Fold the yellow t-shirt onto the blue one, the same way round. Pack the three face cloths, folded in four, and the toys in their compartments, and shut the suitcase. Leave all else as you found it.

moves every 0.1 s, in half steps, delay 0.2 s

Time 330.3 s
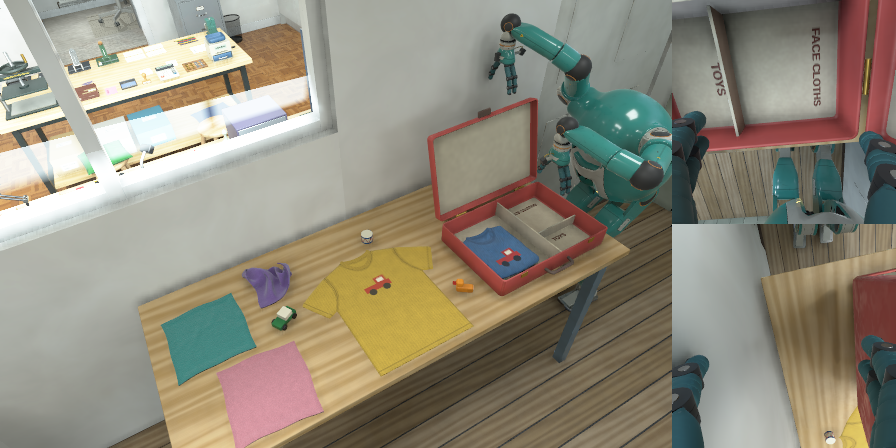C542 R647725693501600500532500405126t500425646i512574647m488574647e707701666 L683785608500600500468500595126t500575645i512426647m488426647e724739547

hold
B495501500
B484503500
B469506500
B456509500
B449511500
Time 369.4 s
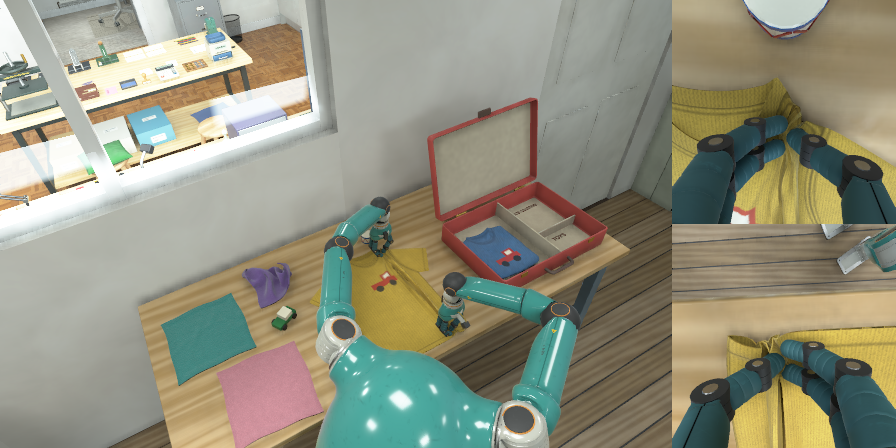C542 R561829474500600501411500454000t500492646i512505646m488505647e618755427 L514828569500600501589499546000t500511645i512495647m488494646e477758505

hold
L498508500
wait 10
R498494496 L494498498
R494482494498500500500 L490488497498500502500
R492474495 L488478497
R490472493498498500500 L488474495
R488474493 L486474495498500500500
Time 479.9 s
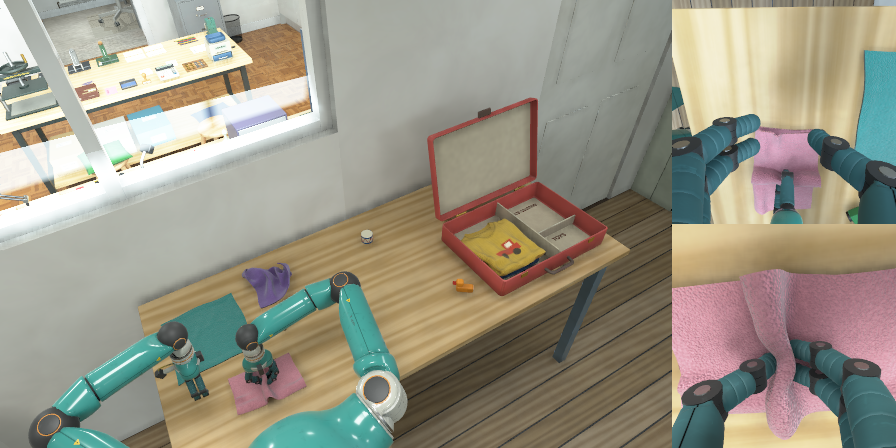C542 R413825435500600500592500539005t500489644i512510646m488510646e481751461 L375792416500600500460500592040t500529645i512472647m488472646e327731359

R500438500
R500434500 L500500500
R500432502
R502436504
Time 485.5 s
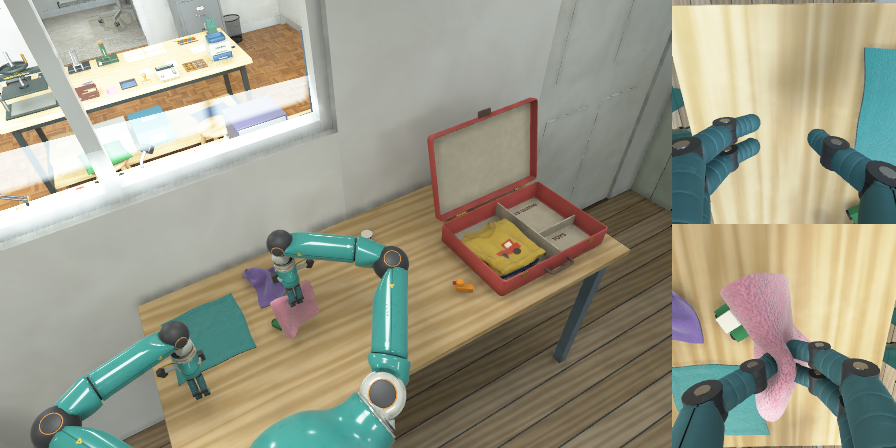C542 R441772471500600500548500412003t500489644i512509646m488509646e514724456 L376792417500600500460500592040t500529645i512472647m488472646e328730360

B500490500
B500489501
B500488501
B500486500
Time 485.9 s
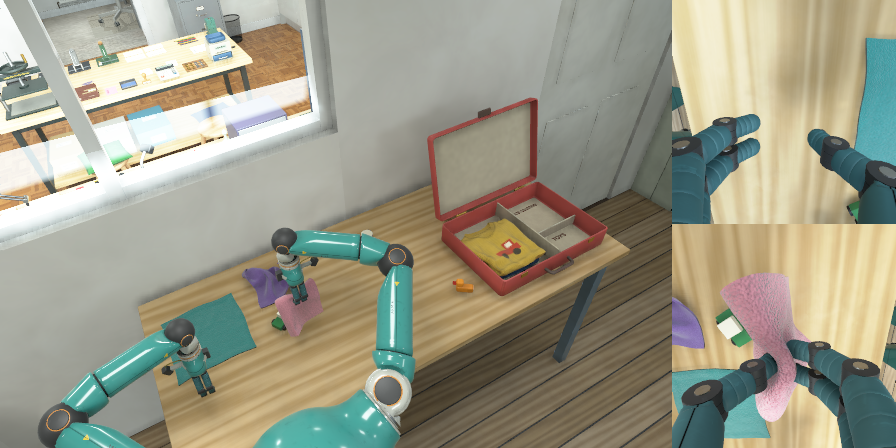C542 R444772472500600500548500412003t500489644i512509646m488509646e517724458 L379792419500600500460500592040t500529645i512472647m488472646e331730361

B501485500
B501484500
B500482500
B500481500
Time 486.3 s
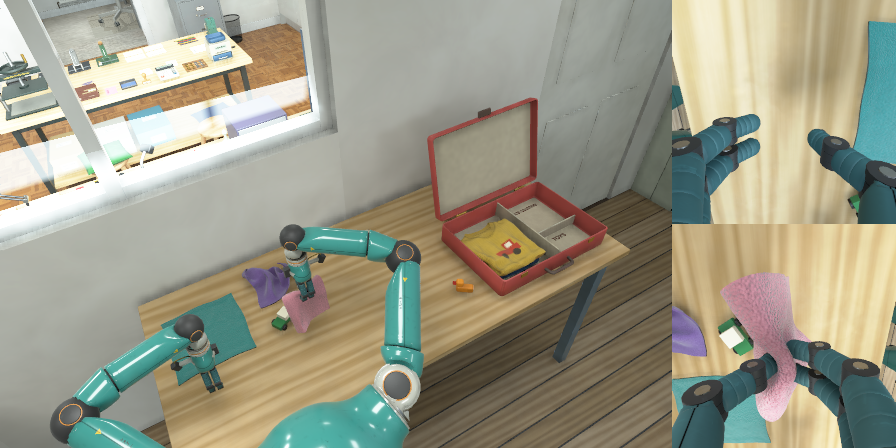C542 R450772475500600500548500412003t500489644i512509646m488509646e522724461 L385792422500600500460500592040t500529645i512472647m488472646e337730364

B500480501
B500479501
B500478501
B500476500
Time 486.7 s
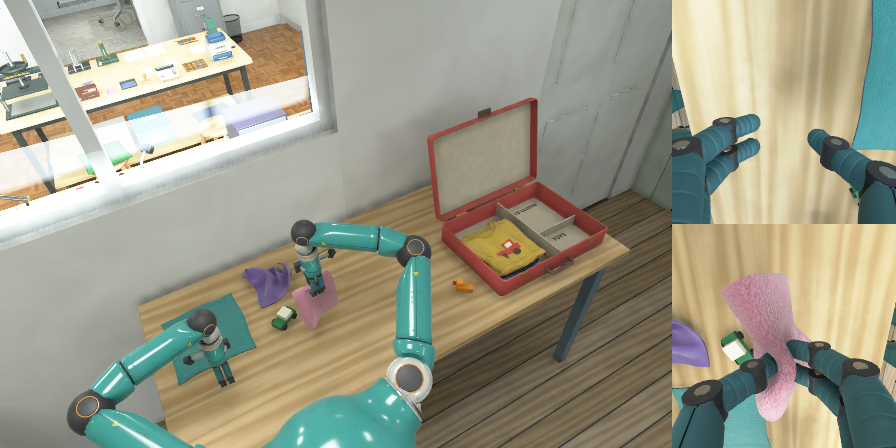C542 R457772479500600500548500412003t500489644i512509646m488509646e529724465 L392792426500600500460500592040t500529645i512472647m488472646e344730368

B501475500
B501474500
B500473501
B500472501
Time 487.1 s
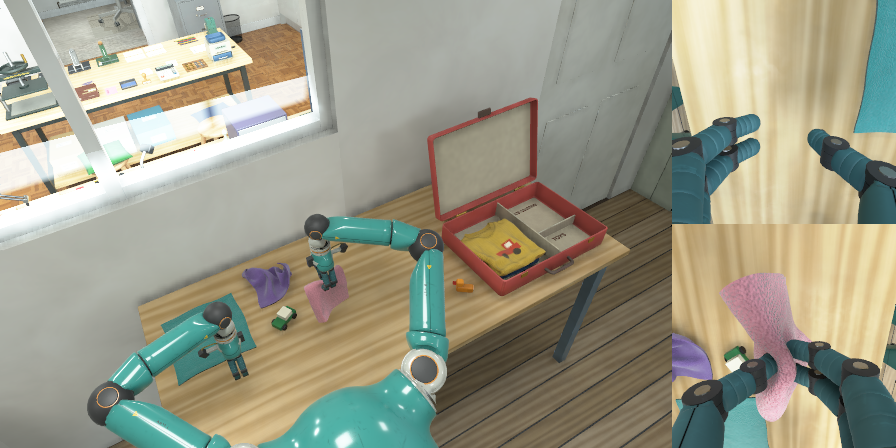C542 R466772484500600500548500412003t500489644i512509646m488509646e538724470 L402792431500600500460500591040t500529645i512472647m488472646e353730373

B500471501
B500471500
B501470500
B501468501
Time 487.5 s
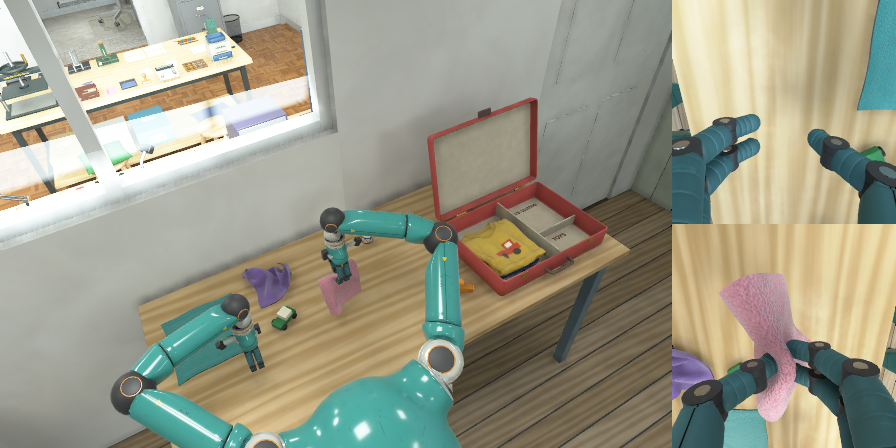C542 R477772490500600500548500412003t500489644i512509646m488509646e549724476 L413792436500600500459500591040t500529645i512472647m488472646e364730378

B500467501
B500467501
B501466501
B501465501
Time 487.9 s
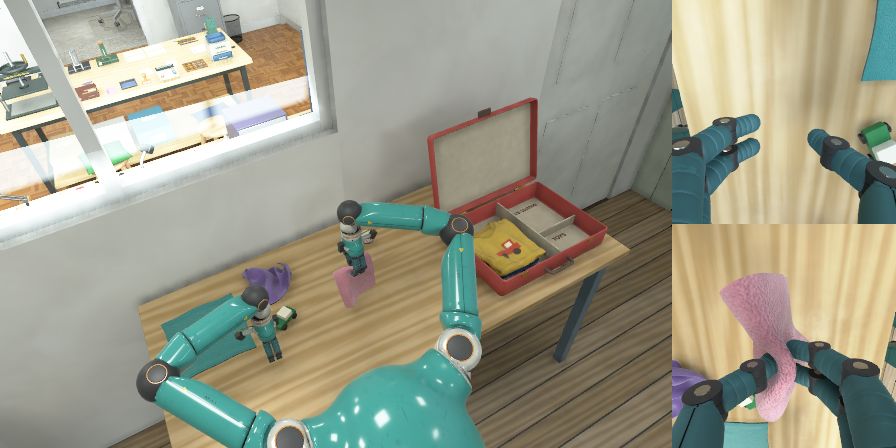C542 R490772497500600500549500413003t500489644i512509646m488509646e561724483 L425792443500600500459500591040t500529645i512472647m488472646e376730385

B500465500
B500464500
B500463501
B501462501
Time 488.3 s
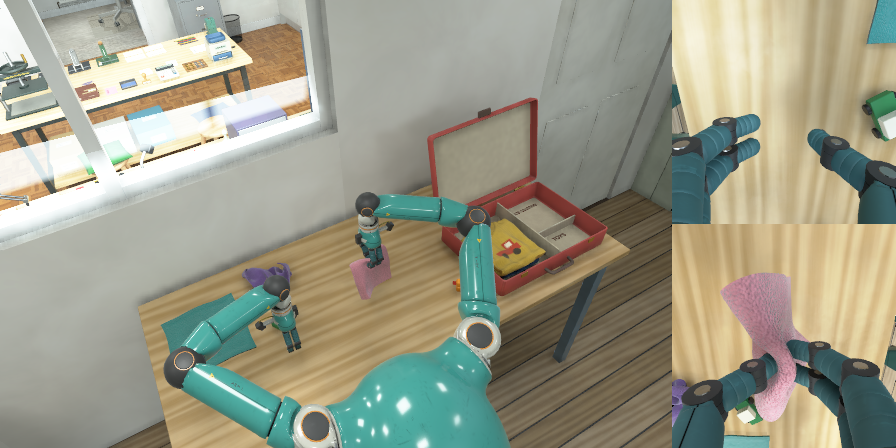C542 R503772505500600500549500413003t500489644i512509646m488509646e574724490 L438792450500600500459500591040t500529645i512472647m488472646e390730392

B501462501
B501462501
B500462501
B500461501
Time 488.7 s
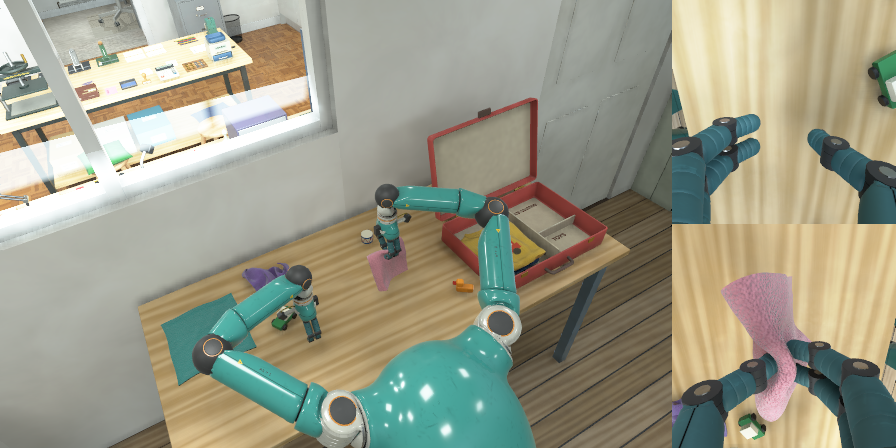C542 R519772514500600500549500413003t500489644i512509646m488509646e592724500 L455792459500600500459500591040t500529645i512472647m488472646e408730401

B500460501
B501460500
B501460500
B500460501
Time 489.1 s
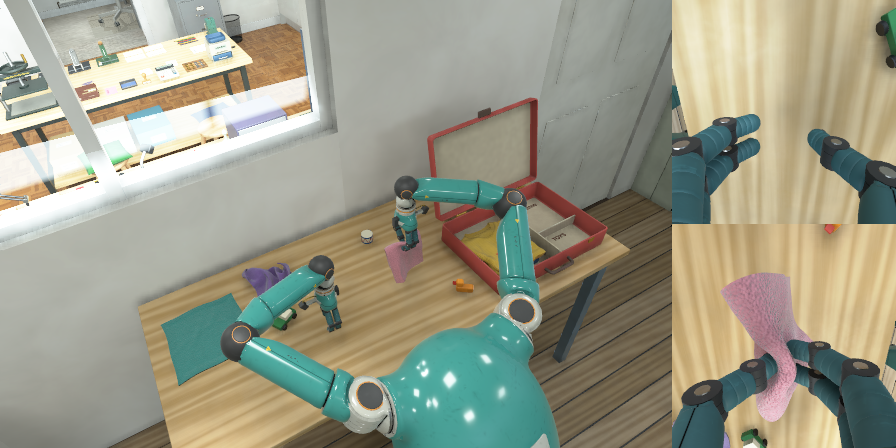C542 R532772521500600500549500413003t500489644i512509646m488509646e604724507 L468792466500600500459500591040t500529645i512472647m488472646e420730407

B500460501
B501460501
B501460501
B500460501
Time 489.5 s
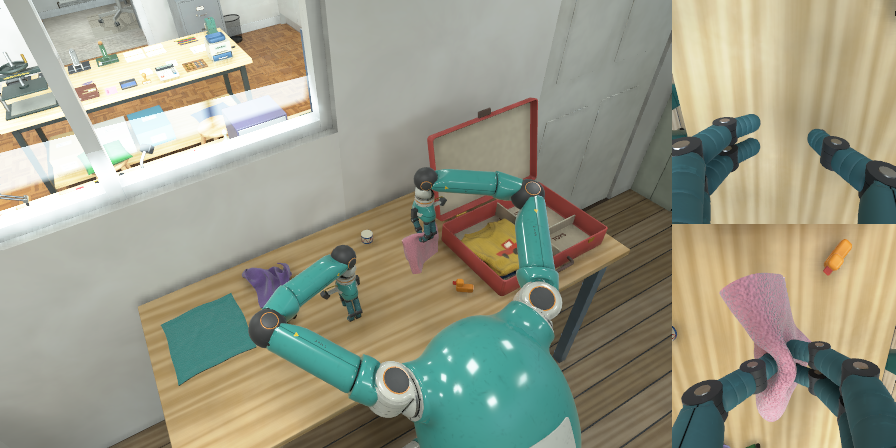C542 R548772530500600500549500413003t500489644i512509646m488509646e619724516 L484792475500600500458500591040t500529645i512472647m488472646e435730416

B500460501
B501459501
B501459501
B500460500
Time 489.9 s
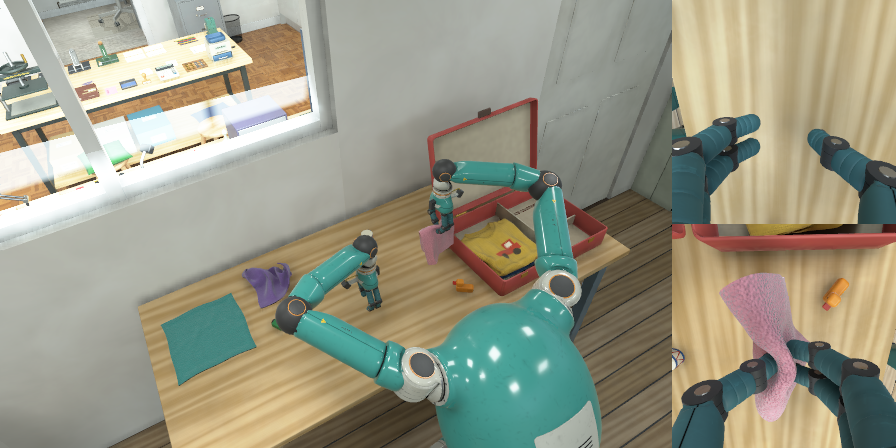C542 R565772539500600500550500413003t500489644i512509646m488509646e638724527 L501792484500600500458500591040t500529645i512472647m488472646e455730426

B500460500
B501461501
B501461501
B500461501
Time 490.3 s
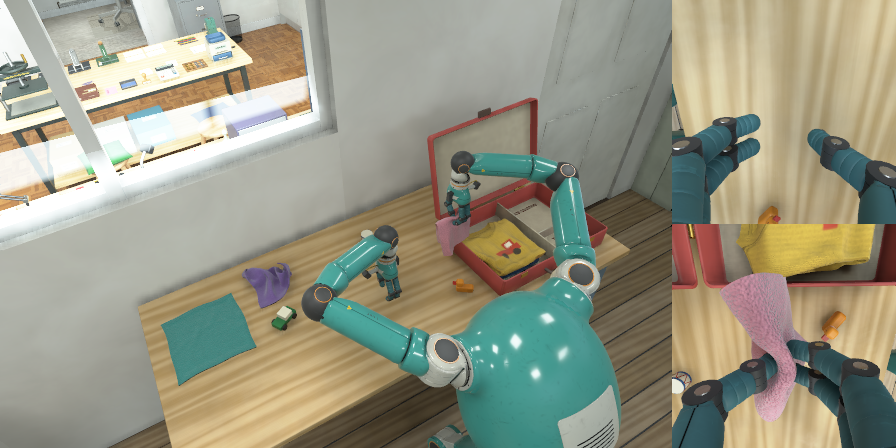C542 R579772547500600500550500413003t500489644i512509646m488509646e650724533 L515792492500600500458500591040t500529645i512472647m488472646e467730433

B500462501
B501462501
B501463501
B500463501
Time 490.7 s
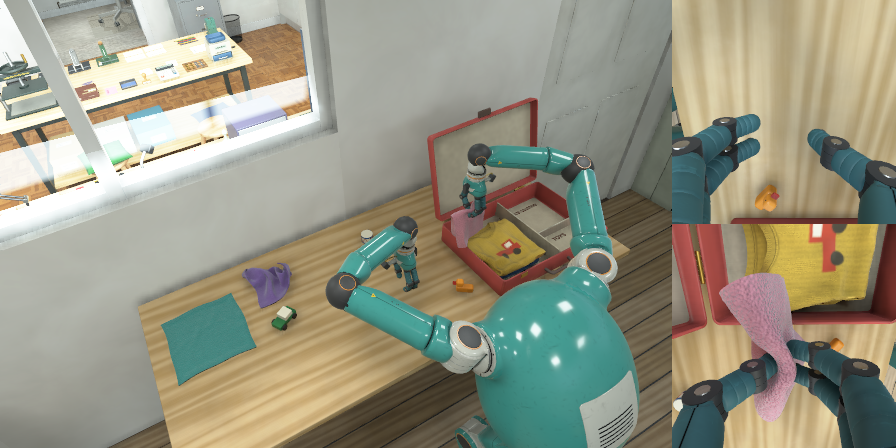C542 R593772556500600500550500413003t500489644i512509646m488509646e665724542 L530792500500600500458500591040t500529645i512472647m488472646e482730441

B500464500
B501465500
B501465501
B500466501
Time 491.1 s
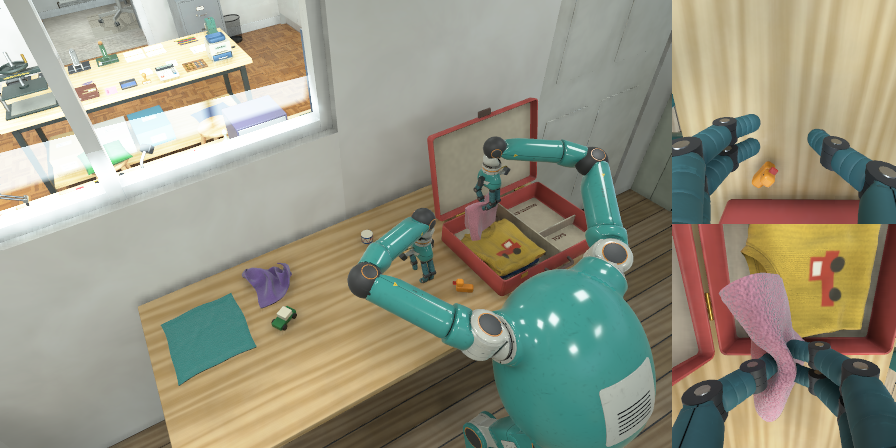C542 R607772564500600500550500413003t500489644i512509646m488509646e679724550 L544792508500600500458500591040t500529645i512472647m488472646e496730449

B500467501
B500467501
B501468501
B501469500
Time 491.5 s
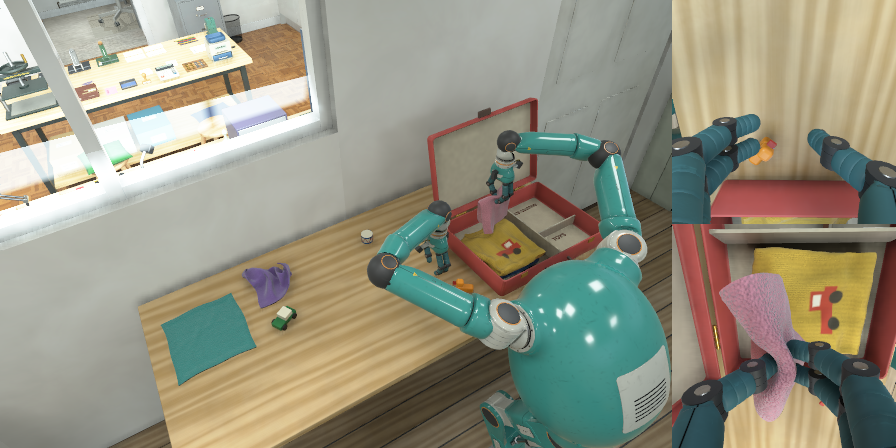C542 R620772571500600500550500414003t500489644i512509646m488509646e692724558 L557792515500600500457500590040t500529645i512472647m488472646e509730456

B500470500
B500471501
B500472501
B500474500
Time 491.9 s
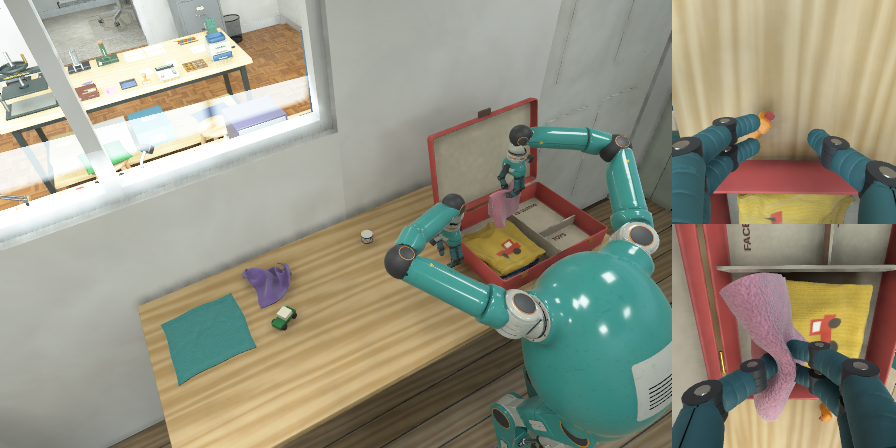C542 R633772579500600500551500414003t500489644i512509646m488509646e706724567 L570792523500600500457500590040t500529645i512472647m488472646e524730464

B501474500
B501475501
B500476501
B500478500
